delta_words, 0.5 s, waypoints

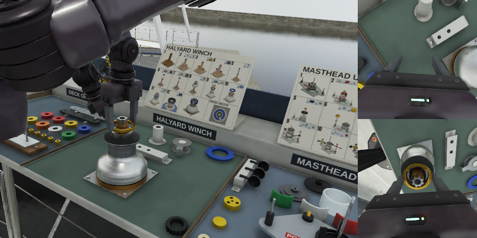R -138 320 748, 0 100 0, 61 0 79, 76. L -210 418 950, 39 91 17, 39 1 -92, 80. Base. Camera 501, 3 37 93, 100 -8 0

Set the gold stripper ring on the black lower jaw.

R right 1 down 16 near 1 close 12 L right 0 B500500500
